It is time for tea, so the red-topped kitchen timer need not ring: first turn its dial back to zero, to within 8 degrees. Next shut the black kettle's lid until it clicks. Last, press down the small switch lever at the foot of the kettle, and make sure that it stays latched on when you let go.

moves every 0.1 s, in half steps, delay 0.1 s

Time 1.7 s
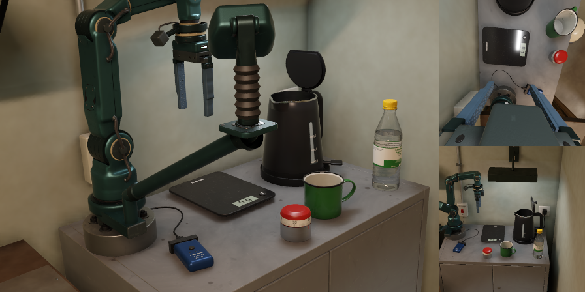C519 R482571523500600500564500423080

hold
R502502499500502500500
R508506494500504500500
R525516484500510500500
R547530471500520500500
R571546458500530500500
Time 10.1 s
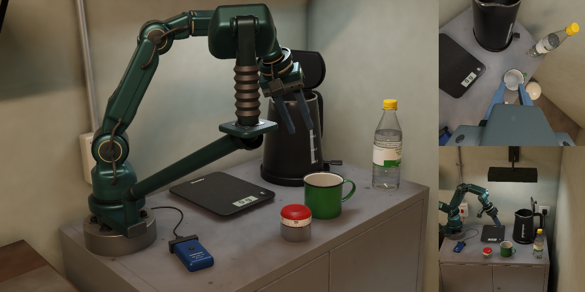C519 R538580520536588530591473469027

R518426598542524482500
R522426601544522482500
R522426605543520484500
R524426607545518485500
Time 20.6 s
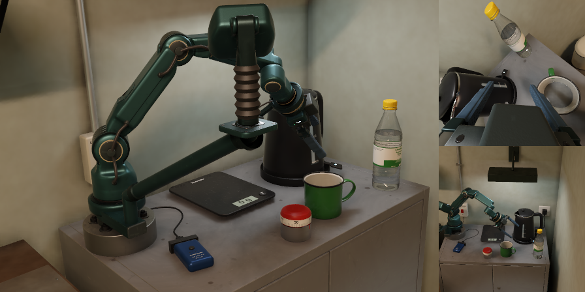C519 R551594540548570553504558419080

hold
hold
hold
hold
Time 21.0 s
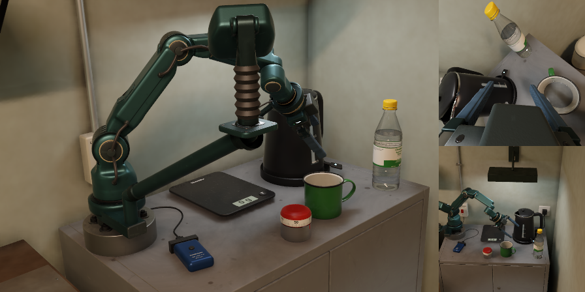C519 R551594540548570553504558419080

done
